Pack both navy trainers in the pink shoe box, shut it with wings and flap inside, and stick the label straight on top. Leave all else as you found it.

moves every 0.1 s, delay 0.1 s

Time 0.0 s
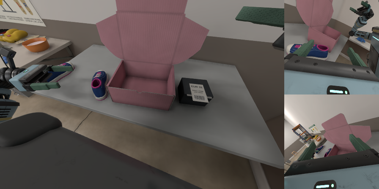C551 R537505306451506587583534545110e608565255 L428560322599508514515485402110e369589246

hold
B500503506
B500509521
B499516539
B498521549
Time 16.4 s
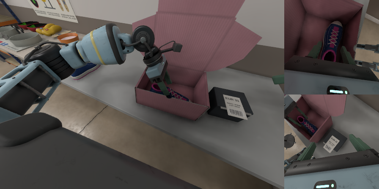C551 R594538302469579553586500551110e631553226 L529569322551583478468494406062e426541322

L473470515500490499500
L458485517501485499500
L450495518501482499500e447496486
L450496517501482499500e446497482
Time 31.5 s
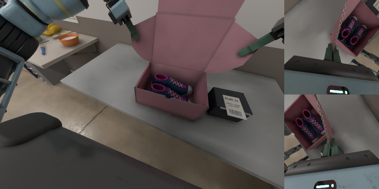C551 R582539327472588538581500559002e620533246 L496541359546588512524500403002e410523316

R490500495500518500500e504495494 L504500490499482500500
R490500496499518500500 L505500490499481500500
R489500496500518500500 L506500490499481500500
R489500496500519500500 L506500491500482500500
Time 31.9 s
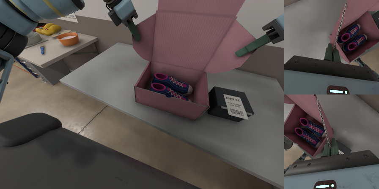C551 R577538325483588544594500535002e621530245 L498540354541588524550500414002e408520315

R488501496501518499500 L506501490500482500500
R488501497501518499500 L506501490501481500500e505489499
R488501497502518499500 L507502490501482499500e507487499
R489502497503518499500 L507502490502482499500e508490500
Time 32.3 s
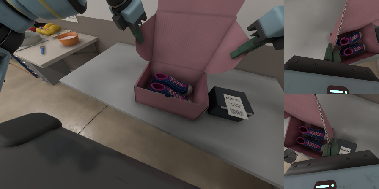C551 R573539323495587548599500511002e620529246 L500541350534587535570501429002e410516314

R488503497504517499500 L507503489502482498500
R488503497505517499500 L507504490503482498500
R488504497506517499500 L507505489504483497500
R488506496508516498500 L507506489506484496500
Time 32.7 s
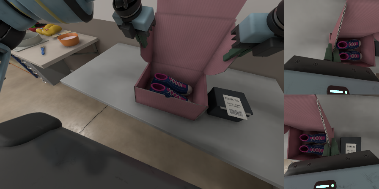C551 R568540322509584553599499484002e617527250 L504542346526584548587502450002e415514315

R489507495510515498500e494497506 L506508488507484495500
R489510493512513498500e498494501 L504510488509486494500
R491512491514511497500e499495500 L502513488512489494500
R493515490516507496500 L499515488514493494500
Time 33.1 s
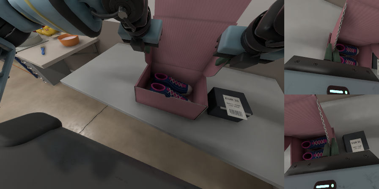C551 R562545319525572565593502462002e616526251 L506547340522571567596498471002e418513316

R495516489516503495500 L497516489515496495500
R497518489516499493500 L495518490516500496500
R499517490515497493500 L494517492516502497500
R500513492511497494500 L494514495512503499500
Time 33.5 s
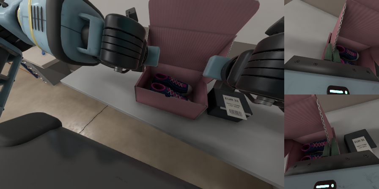C551 R561551315531554579593502462002e618532249 L505554335526553580596497471002e417518317

R501510494508498496500 L496510497509502500500e499504501
R500505497504499498500 L498505499e500500501
L499501500501499501500
R500500499500500500500
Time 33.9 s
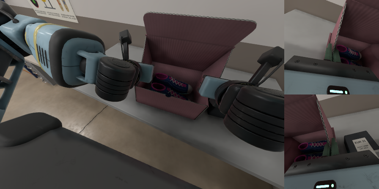C551 R561554313531544584594501465002e619534248 L503556334530543585594498467002e417520317

R500500499
hold
R500500500500500501512
hold
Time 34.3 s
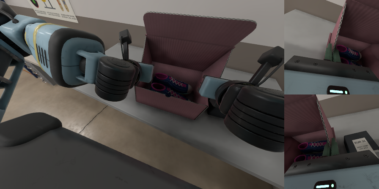C551 R561554313531544584594500466008e619534248 L503556334530544585594499467002e416520317

hold
hold
R499499499e499494500
R497495492497500501500e499484499
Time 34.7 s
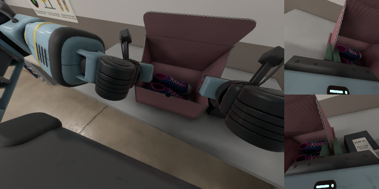C551 R561554313531544584594501465014e619533248 L503556334530544585595499467002e417520317

R494490483493500503500e498476498 Le503500500
R491486475488500504500e496471497
R489483471486499505500e496465493
R492478476487495504500e503472486
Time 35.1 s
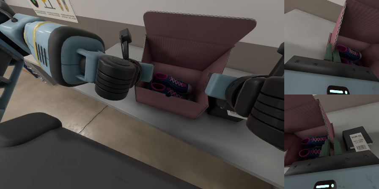C551 R556547301526560576594501467014e618521246 L503556334530544585595499467002e417519317

R497475483489489502500e510484479 L500501500
R502474490492485501500e515494475
R504473496494482501500e517498472
R505473499495481500500
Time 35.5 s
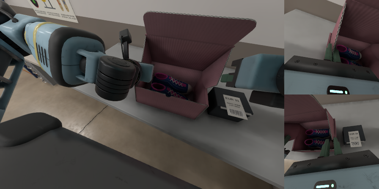C551 R557535298508569572600499490014e624516236 L503556334530544585595499468002e417519317

R505474499496481500500e512506481
R505474499496481500500e509508487
R504474500496482500500e506503490
R500473501497481500500
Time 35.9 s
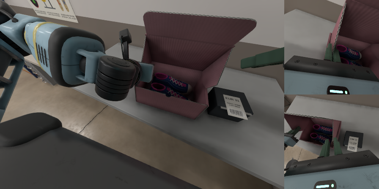C551 R559525297490573568599499515014e628518229 L503556334530544585595499468002e417519317

R497472504497481499500
R492471508497481500500
R486470513498481500500
R477471521500482500500
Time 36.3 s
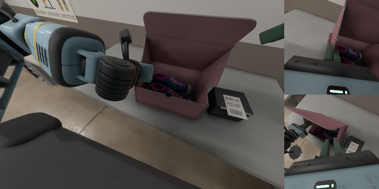C551 R555513300472575560591500542014e625515234 L503556334530544585595499468002e417519317

R469472528502483501500
R464475532502485502500
R463480533502488502500
R465494533503491501500
